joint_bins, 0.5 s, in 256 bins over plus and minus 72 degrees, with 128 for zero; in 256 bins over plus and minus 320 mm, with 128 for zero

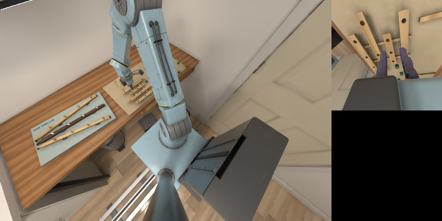R joints 22 31 22 126 -32 32 -77, 461 -32 960, 0 0 -100, 100 -3 0, 26. Torso joints 580. Base. Camera -17 139 1546, 30 -32 -90, -72 -69 0

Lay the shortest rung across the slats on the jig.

135 132 125 130 125 121 123 93 128 128 128 128
